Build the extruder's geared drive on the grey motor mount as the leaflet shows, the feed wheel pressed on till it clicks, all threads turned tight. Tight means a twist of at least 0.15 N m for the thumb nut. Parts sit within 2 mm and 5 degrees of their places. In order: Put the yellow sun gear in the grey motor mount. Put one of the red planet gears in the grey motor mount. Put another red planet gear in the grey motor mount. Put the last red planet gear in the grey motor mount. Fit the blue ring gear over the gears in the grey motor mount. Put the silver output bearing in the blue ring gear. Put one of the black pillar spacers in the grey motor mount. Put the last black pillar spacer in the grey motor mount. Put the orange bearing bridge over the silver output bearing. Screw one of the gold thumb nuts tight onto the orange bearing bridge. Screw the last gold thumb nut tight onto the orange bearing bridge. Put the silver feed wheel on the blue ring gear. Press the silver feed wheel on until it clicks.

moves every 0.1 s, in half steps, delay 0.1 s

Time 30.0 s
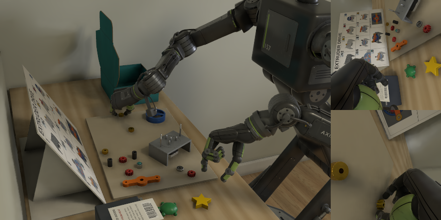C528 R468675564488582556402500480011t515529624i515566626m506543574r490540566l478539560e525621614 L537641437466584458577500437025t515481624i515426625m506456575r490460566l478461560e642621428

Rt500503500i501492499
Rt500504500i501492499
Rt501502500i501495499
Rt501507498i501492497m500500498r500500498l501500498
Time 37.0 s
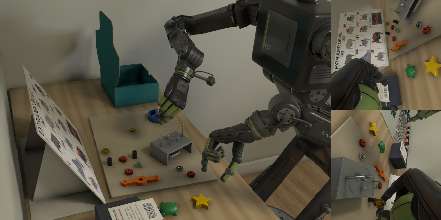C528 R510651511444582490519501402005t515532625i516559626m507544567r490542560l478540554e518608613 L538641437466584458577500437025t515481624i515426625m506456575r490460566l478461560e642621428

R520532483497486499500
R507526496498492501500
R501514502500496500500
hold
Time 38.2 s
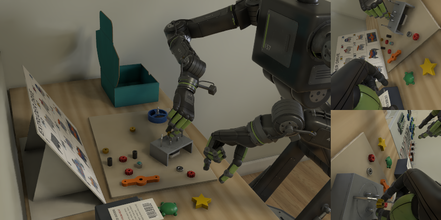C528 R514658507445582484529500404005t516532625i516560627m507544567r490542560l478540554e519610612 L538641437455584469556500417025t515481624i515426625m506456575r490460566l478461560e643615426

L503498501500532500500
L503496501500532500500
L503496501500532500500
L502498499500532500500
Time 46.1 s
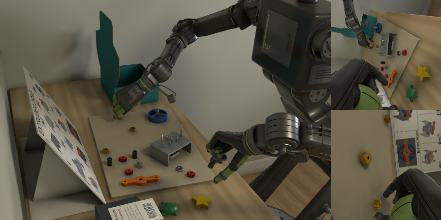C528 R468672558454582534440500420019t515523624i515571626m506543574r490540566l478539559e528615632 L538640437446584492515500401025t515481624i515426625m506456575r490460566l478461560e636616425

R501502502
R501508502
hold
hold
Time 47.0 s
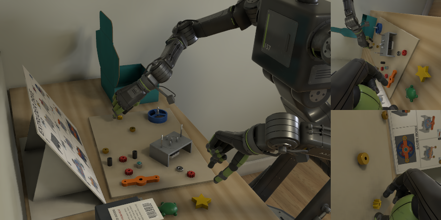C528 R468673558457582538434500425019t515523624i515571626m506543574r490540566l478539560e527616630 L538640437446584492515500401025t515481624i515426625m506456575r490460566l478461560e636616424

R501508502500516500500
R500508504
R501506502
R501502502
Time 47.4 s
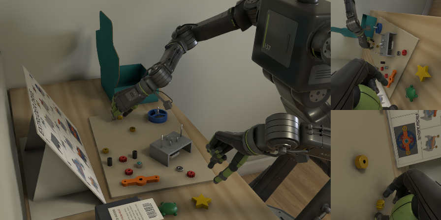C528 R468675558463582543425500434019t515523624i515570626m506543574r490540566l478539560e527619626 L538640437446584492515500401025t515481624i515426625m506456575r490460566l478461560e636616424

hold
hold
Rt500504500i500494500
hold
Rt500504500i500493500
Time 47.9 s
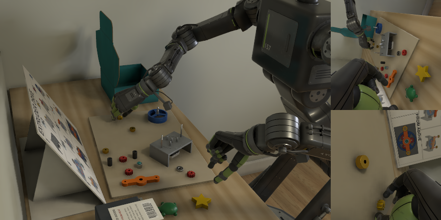C528 R468675558462582543425500434017t515525624i514569626m506543574r490540566l478539560e527619626 L538640437446584492515500401025t515481624i515426625m506456575r490460566l478461560e636616424

Rt500504500i501492499
Rt500504500i501492499
Rt500504500i501492499
Rt500504500i501493499
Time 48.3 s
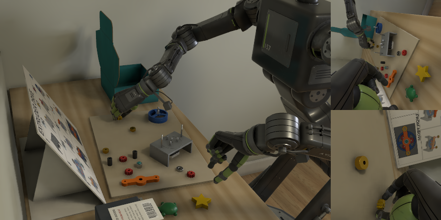C528 R468675558462582543425500434009t515530624i515564626m506544574r490540566l478539560e527619625 L538640437446584492515500401025t515481624i515426625m506456575r490460566l478461560e636616425

Rt500504500i501493499
Rt500502499i501495498
Rt501507498i502491497m500500498r500501498l501501498
Rt501510497i502489497m500500497r500500497
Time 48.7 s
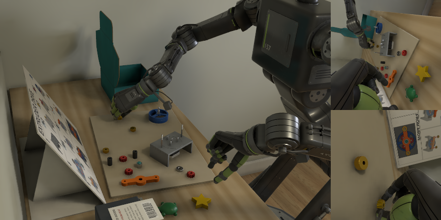C528 R468675558462582543425500434006t515531624i516561625m506544574r490540565l479539559e527619626 L538640437446584492515500401025t515481624i515426625m506456575r490460566l478461560e636616425

Rm500500497l501501497
R502496503m500500497r500500497
R504478502500498500500m500500497r500500497l500500498
R508458497500490500500i501492497m500500497r500500497l500500498
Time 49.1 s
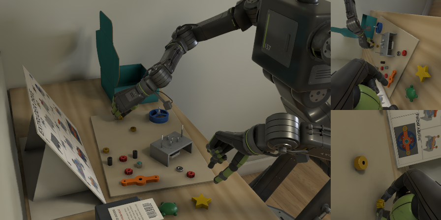C528 R468675558462582543425500434005t515532624i516559626m506544570r490540562l479540557e527619626 L538640437446584492515500401025t515481624i515426625m506456575r490460566l478461560e636616425

R522442482500478500500t501506498i500495498m500500497r500500497l500500498e492472517
R537438465499470498500t501504499i500497499m500500497l500500498e491470515
R550446452499466498500r499501499l500501498e491476508
R557456445500462500500m500500499r499502500l500500499e491482501
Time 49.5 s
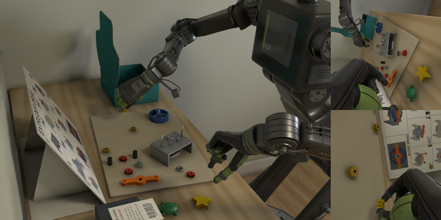C528 R473663552456582536438500422006t515532624i516560625m506544566r491540559l479540554e526614629 L538640437446584492515500401025t515481624i515426625m506456575r490460566l478461560e636616424

R559462444500462500500m500500501
R558466442500464500500r500501501l500500501
R560470441500464500500r500500501
R563474439499462498500
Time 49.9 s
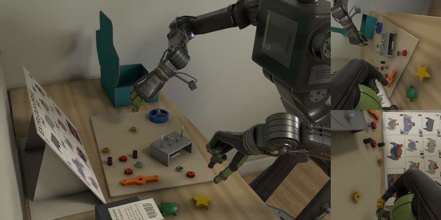C528 R488654537446582520465500406006t515532624i516560626m506544567r490542560l478541554e523611627 L538640437446584492515500401025t515481624i515426625m506456575r490460566l478461560e636616424

R563478439499462498500
R561480440500462500500m500500501e485490472
R563484439500462500500e485492469
R560490438499464498500e486494464
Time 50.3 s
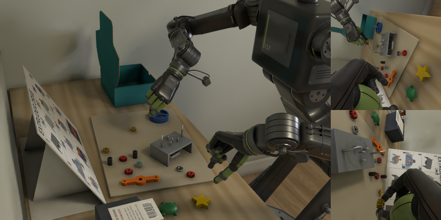C528 R501650523443582504494501400006t515532624i516560626m506544568r490542560l478541554e520609621 L538640437446584492515500401025t515481624i515426625m506456575r490460566l478461560e636616424

R560496438499464498500
R558504442498464501500
R552516451498468501500
R539526464499474498500
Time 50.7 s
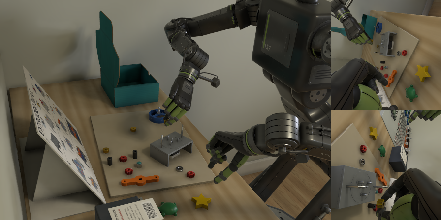C528 R512651511443582490517500401006t515532624i516560626m506544568r490542560l478541554e519609614 L538640437446584492515500401025t515481624i515426625m506456575r490460566l478461560e636616424

R522530482499482498500t501504499
R508526495500490500500
R503514501
hold
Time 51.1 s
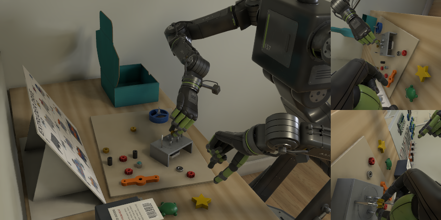C528 R517657506445582484528501404006t515532624i516560626m507544568r490542560l478541554e519612611 L538640437446584492515500401025t515481624i515426625m506456575r490460566l478461560e636616424

hold
R498498501
R494500499
R493500497
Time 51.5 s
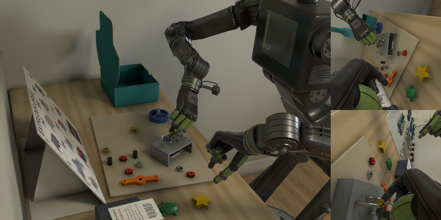C528 R516657506445582484528500404006t515532624i516560626m506544568r490542560l478541554e519612611 L538640437446584492515500401025t515481624i515426625m506456575r490460566l478461560e636616424

R493498497
hold
hold
R501498502
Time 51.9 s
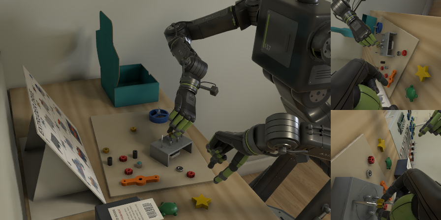C528 R515657505445582484528500404006t515532624i516560626m507544568r490542560l478541554e519612610 L538640437446584492515500401025t515481624i515426625m506456575r490460566l478461560e636616424

hold
R501498502500498500500
R501500502
R499502503
R501504502
R502504503
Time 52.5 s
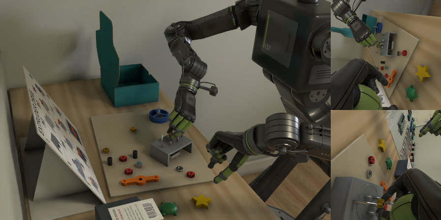C528 R515658505446582484529500404006t515532624i516560626m506544568r490542560l478541554e519612610 L538640437446584492515500401025t515481624i515426625m506456575r490460566l478461560e636616424

R502506503
R501506502
R501506502
R501508502t500505499
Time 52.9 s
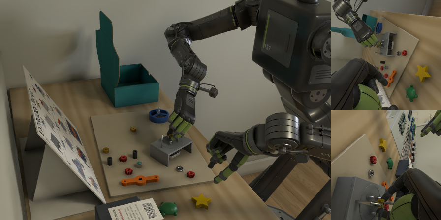C528 R515659505446582484529500404006t516531624i516560625m507544568r490542560l478541554e519613610 L538640437446584492515500401025t515481624i515426625m506456575r490460566l478461560e636616424

R499508503t501506498i501496499m500500499
R499510503t501508498i501495499m500500498r500500499l501500499
R499510503t502509498i501493498r500501498
R499512503m500500497r500501497l500501498
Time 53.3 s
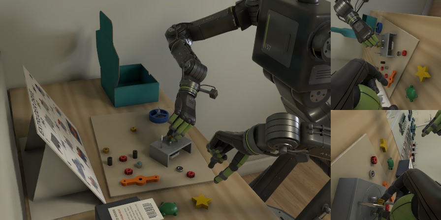C528 R515660505445582483529500404006t514531624i516560625m507544567r490542560l478541554e520613610 L538640437446584492515500401025t515481624i515426625m506456575r490460566l478461560e635616425

Rt503510497i501492497
Rt504509498i501493498m500501498r500501498l500501498
Rt504508498r500500499
Rt505507499i501495499m500500501l501500500
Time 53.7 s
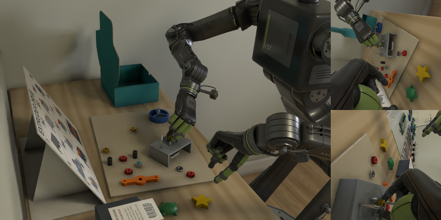C528 R515660505445582484529500404006t513531624i516560625m507545564r490543557l478542551e520614610 L538640437446584492515500401025t515481624i515426625m506456575r490460566l478461560e635616425

Rr500499501l501499501
R499500506t504509498i501494498
R500492507t504510497i501493498
R500484504t503510497i501491498m500500499r500501499
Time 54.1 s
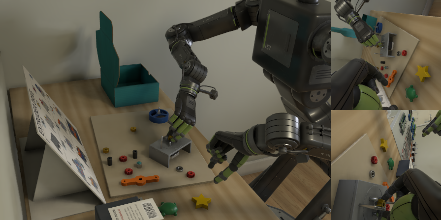C528 R515660505445582484529500404005t516532624i516560625m507544565r490542558l479541552e520613610 L538640437446584492515500401025t515481624i515426625m506456575r490460566l478461560e635616425

R502478503t501507498i501492498m500501498l500501499
Rt500503499i501494498m500500499
R501492502t499502499i501495498m500500502r500499501l500500501
Rt499503499i500496499r500499502l500499502
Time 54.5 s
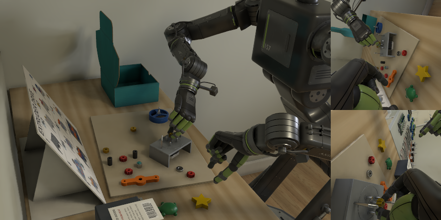C528 R515658505446582484529500404006t517532624i516560625m507545564r490543557l478542551e519612610 L538640437446584492515500401025t515481624i515426625m506456575r490460566l478461560e636616424

Rt499505499m500500503
R501498502499500498500t500505499i500497499r500500502l500499502
R497498499504500491500
R493500497506500484500
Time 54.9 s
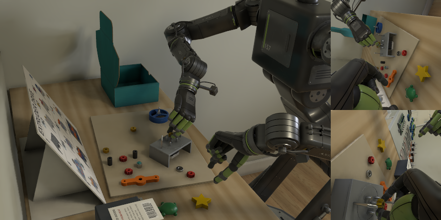C528 R515658505447583484529500404006t516532624i515561626m507544567r490542559l478540554e519611609 L538640437446584492515500401025t515481624i515426625m506456575r490460566l478461560e636616424

R495500496504500488500
R498504501
R499506503
R502506503
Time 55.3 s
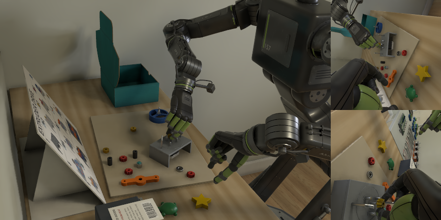C528 R514659504453587487529501404006t516532624i515561625m507545567r490542560l478540554e518610608 L538640437446584492515500401025t515481624i515426625m506456575r490460566l478461560e636616424

R502506503
R502508503i500495499m500499501l501500500
R502512503t501505499i501495499m500499500e499498498
R502514503t501507498i501494498m500500499r500500499l500501499e500500496
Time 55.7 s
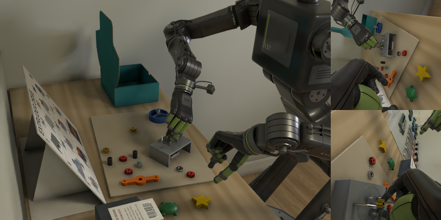C528 R514659504452587486529501404005t516532624i516560625m507544567r490542560l478540554e518610608 L538640437446584492515500401025t515481624i515426625m506456575r490460566l478461560e636616424

R500516504t501509498m500501498r499500498l500501498
R500518504t501510497i501494498m500500497r499501497
Ri501493498m500500497l500501498
Rr500501498
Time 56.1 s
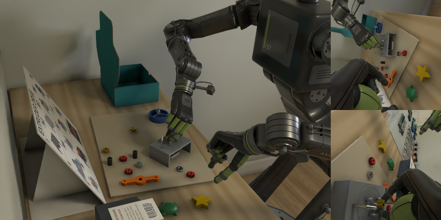C528 R514659504452586485529500404005t516531624i516559625m507544566r490542558l478541553e518610608 L538640437446584492515500401025t515481624i515426625m506456575r490460566l478461560e635616425

Ri501493499m500501499
hold
hold
R500510507
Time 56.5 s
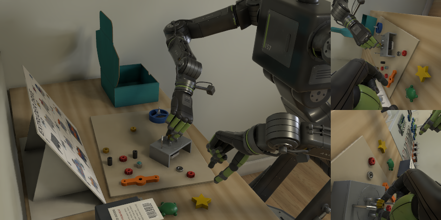C528 R514659504452586485529500404006t515531624i516558625m507545563r490543556l478542551e518610608 L538640437446584492515500401025t515481624i515426625m506456575r490460566l478461560e635616425

R500502507
R500492504
R500486504
R502486503t501509498i501494498m500500499r500500499l500500499
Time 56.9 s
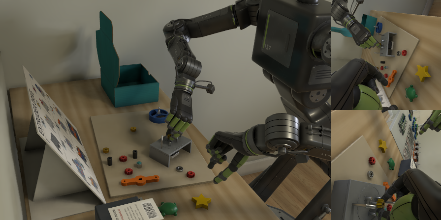C528 R514658504453587487529501404005t516532624i516559626m507545563r490543556l478542551e518609608 L538641437446584492515500401025t515481624i515426625m506456575r490460566l478461560e635616425

Rt501505499i501496499m499500500r500499500l501500500
Rt500504499i500497499m499499502r500499502l501499501
Rm500499503l501499503
Rm500499503r500500503
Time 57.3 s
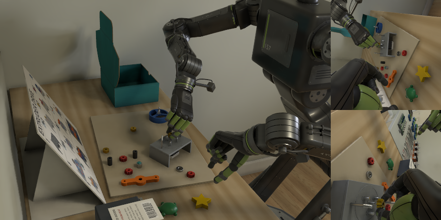C528 R514657504453587487529501404005t516532624i515561626m506544565r490542558l479541552e517608608 L538640437446584492515500401025t515481624i515426625m506456575r490460566l478461560e636616424

R500500504492500503500m500500502
R503504508487500506500
R503506508490500504500
R502504503
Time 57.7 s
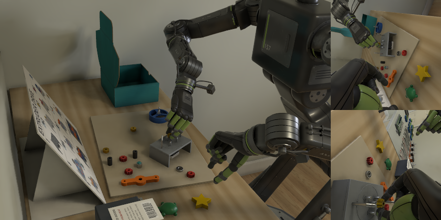C528 R514658505451585482529496404005t515532624i515561626m506544566r490542560l479541554e518610611 L538640437446584492515500401025t515481624i515426625m506456575r490460566l478461560e636616424

R501504502
R501506502
R501508502
R502508503
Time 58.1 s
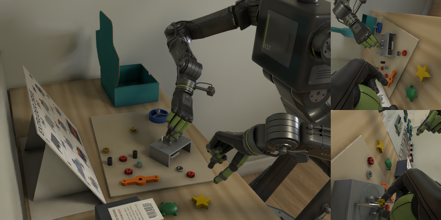C528 R514659505451585481529496404005t515532624i515560626m506544567r490542560l479541554e519612611 L538640437446584492515500401025t515481624i515426625m506456575r490460566l478461560e636616424

R500510504t501505499i501495499m500500501
R500514504t501506498i501494498
R500516504t501507498i501493498m500500499r500500499l500500499
R500518504t501508498i501492497m500501498r500500498l500500498
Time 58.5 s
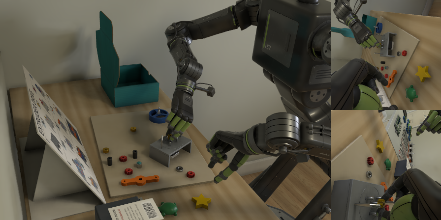C528 R514659505450584480529495404005t515532624i515560626m506544567r490542560l479541554e519612612 L538640437446584492515500401025t515481624i515426625m506456575r490460566l478461560e635616425

Rt501509498i501491497m500500497r500501497
R500518504t502509498m500500497l500501498
Rm500500498
Rr500500499
Rt501509498i502490497
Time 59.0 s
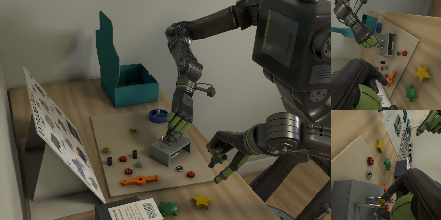C528 R514659505450584480529495404006t515532624i516560625m507544563r490543557l478542551e520613611 L538640437446584492515500401025t515481624i515426625m506456575r490460566l478461560e635616425

R500508504
R499496503
R498482504502502499500
R495470510500506500500
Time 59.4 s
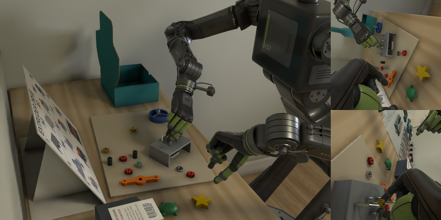C528 R514659505451585482529496404005t515532624i516559625m507545563r490543556l478542551e519612611 L538641437446584492515500401025t515481624i515426625m506456575r490460566l478461560e635616425

R479482530498512504500t501506498i500493498
R462506548499518506500t501503499i500496499m500500501r500500501l501499501
R451528557500524507500m500500502r500499502l501499502
R448542559500526507500m500500503r500499503
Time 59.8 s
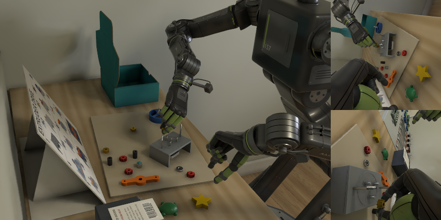C528 R507658512447584487518496402006t515531624i516560625m507545564r490543557l478541552e520612616 L538640437446584492515500401025t515481624i515426625m506456575r490460566l478461560e636616424

R452550554500526507500l500499502
R461548546500524507500
R474546533500520507500t500504499m500500502
R485542521499514506500r500500501
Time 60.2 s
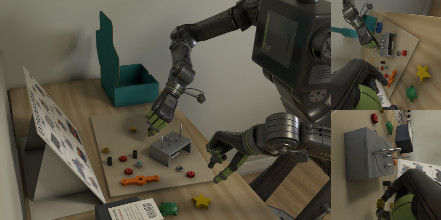C528 R497668523441581497500496400006t515531624i516560625m507544566r490542559l478540554e526618623 L538640437446584492515500401025t515481624i515426625m506456575r490460566l478461560e636616424

R494534509499508503500e510516496
R498524504l501500501
hold
R504502502
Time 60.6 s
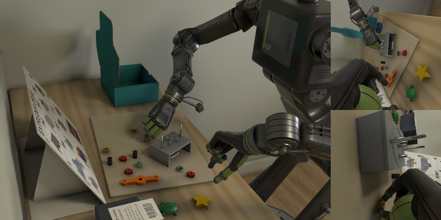C528 R496675524440580500494496400006t514531624i516560625m507544568r490542560l479540555e528622623 L538640437446584492515500401025t515481624i515426625m506456575r490460566l478461560e636616425

hold
hold
Rt502505499i501495498
Rt502506499i501494498m500500499r500500499l500501499
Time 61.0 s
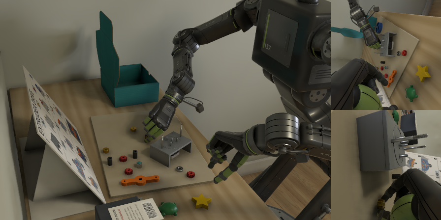C528 R496675524440580500495496400006t514531624i516560625m507544568r490542560l479540555e528622623 L538640437446584492515500401025t515481624i515426625m506456575r490460566l478461560e636616425

Rt502505499
Rt501502500i500498500l500500499
Rt500499500i500501500m500500501r500500501l500499501
Rt500497500i499503500m500500501r500500501
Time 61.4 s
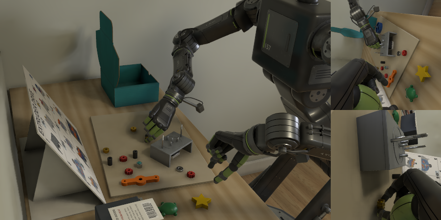C528 R496675524440580500495496400006t514531624i516560625m507544567r490542560l479541554e528622623 L538640437446584492515500401025t515481624i515426625m506456575r490460566l478461560e636616425

R499500503t500495500i499505500
Rt501490500i500511500m500500502r500500502l500500502
Rt502489501i500511500r500498503
Rt502490501i500507500m500500502r500498503l500500503
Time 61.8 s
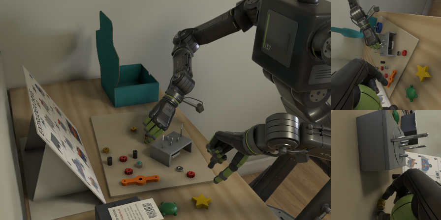C528 R496675524440580500495496400018t513524624i515570625m507544569r490541562l478540556e528622623 L538640437446584492515500401025t515481624i515426625m506456575r490460566l478461560e636616425

Rt503492501i500501500m499500502r500499503
Rm499499504
Rm500500502r500500502l501500501
Rt504495500m500500502
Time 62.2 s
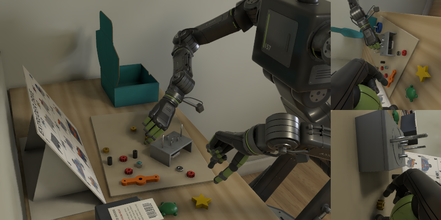C528 R496675524440580500495496400022t514521624i515571625m506544572r490540565l478540558e528622623 L538640437446584492515500401025t515481624i515426625m506456575r490460566l478461560e636616425

Rm500500502l500500501
R502500503500498500500l500499501
R502498503501492497500t504497501
R500498504502484492500t504498501
R500498504504478491500t504499501
